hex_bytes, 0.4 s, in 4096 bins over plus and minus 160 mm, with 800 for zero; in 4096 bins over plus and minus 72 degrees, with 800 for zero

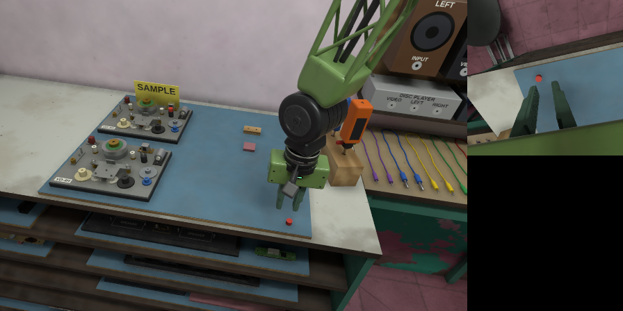R 154 498 455, 0 100 1, -99 0 10, 24. Base. Camera 556, 5 62 78, 100 -8 0

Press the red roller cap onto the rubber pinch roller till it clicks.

82976E8DF7FD7FE82BC3D800800800
